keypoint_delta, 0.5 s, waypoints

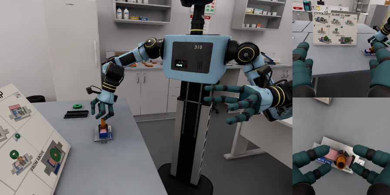R -204 329 657, -32 92 -24, -59 1 81, 35, tips 19 -26 110, 19 25 110, -19 25 110, -19 -26 110. L 203 152 421, -99 12 -8, -9 -7 99, 112, tips 19 66 131, 19 -66 131, -19 -66 131, -19 66 131. Base. Camera 1256, 1 32 95, 100 -3 0

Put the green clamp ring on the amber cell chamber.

R500497500508500490493500511t500489512i500512512m500512512r500489512 L500500500 B500500500
